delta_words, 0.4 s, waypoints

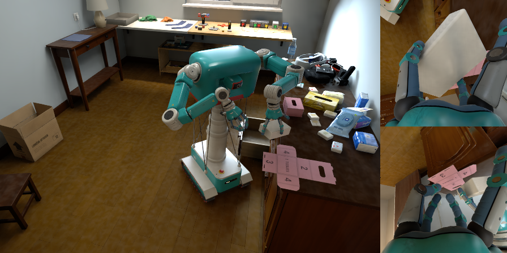R 279 773 1077, 54 79 -27, 83 -56 2, 17, tips 0 -15 123, 96 0 108, 0 16 123, -17 0 123. L 454 786 1098, 21 98 -5, 87 -16 47, 126, tips 0 98 105, 55 0 129, 0 -79 120, -49 0 129. Base. Camera 924, 0 58 82, 100 0 0

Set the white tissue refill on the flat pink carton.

R right 0 close 1t500501500i502500498m500499500r500500500 L right 0t500500500i492500501m500500500r507500501 B384500498
